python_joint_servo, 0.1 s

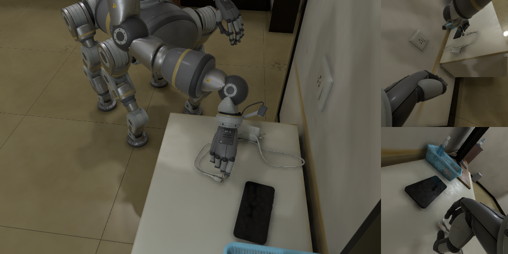R joints 71 11 -30 71 -17 -74 81, 759 -190 29, 0 2 -100, 65 -76 -1, 17, tips 14 18 91, 14 58 92, 5 36 63, -9 33 56, -18 32 50. L joints -4 -3 -21 144 -25 -58 11, 403 92 156, -8 0 -100, -100 0 8, 8, tips 24 -69 76, 17 -90 104, 3 -89 105, -11 -90 102, -24 -88 86. Torso joints 12. Camera 1138 -594 704, -58 43 -70, 60 80 0
right.servo_j([1.235, 0.193, -0.531, 1.248, -0.301, -1.298, 1.421])
right.gripper.move(0.017)
right.move_thumb(0.014, 0.018, 0.091)
right.move_index(0.014, 0.058, 0.092)
right.move_middle(0.005, 0.036, 0.063)
right.move_ring(-0.009, 0.033, 0.056)
right.move_little(-0.018, 0.032, 0.050)
left.servo_j([-0.071, -0.057, -0.370, 2.509, -0.445, -1.009, 0.198])
left.gripper.move(0.008)
left.move_thumb(0.024, -0.069, 0.076)
left.move_index(0.017, -0.090, 0.104)
left.move_middle(0.003, -0.089, 0.105)
left.move_ring(-0.011, -0.090, 0.102)
left.move_little(-0.024, -0.088, 0.086)
torso.move(0.012)

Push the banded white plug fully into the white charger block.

right.servo_j([1.265, 0.168, -0.545, 1.186, -0.319, -1.275, 1.444])
right.gripper.move(0.012)
right.move_thumb(0.015, 0.022, 0.090)
right.move_index(0.015, 0.053, 0.090)
right.move_middle(0.005, 0.036, 0.062)
right.move_ring(-0.009, 0.034, 0.054)
right.move_little(-0.017, 0.032, 0.049)
left.servo_j([-0.071, -0.057, -0.370, 2.510, -0.445, -1.009, 0.198])
left.gripper.move(0.007)
left.move_thumb(0.024, -0.070, 0.073)
left.move_index(0.018, -0.089, 0.104)
